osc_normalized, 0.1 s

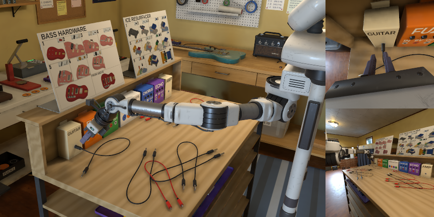R 895 407 953, 61 11 -78, 19 -98 0, 22. Base. Camera 67 1304 1600, 43 -81 -39, -87 -48 3

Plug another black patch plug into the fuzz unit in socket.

[-0.032, 0.018, -0.003, -0.008, -0.001, 0.204, 0.36, 0.000, 0.000, 0.000]
